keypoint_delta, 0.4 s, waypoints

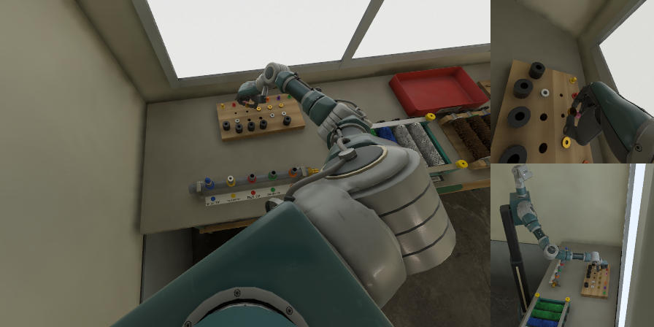R 8 688 584, 1 100 2, -94 0 35, 7, tips 18 31 106, 18 61 108, 7 43 68, -10 40 61, -21 40 55. Base. Head -34 66. Camera 755, 0 91 40, 100 0 0

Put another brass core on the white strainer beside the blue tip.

R489444439496499503503499498t499501499i501496498m500500500r500501499l501500500 B500500500
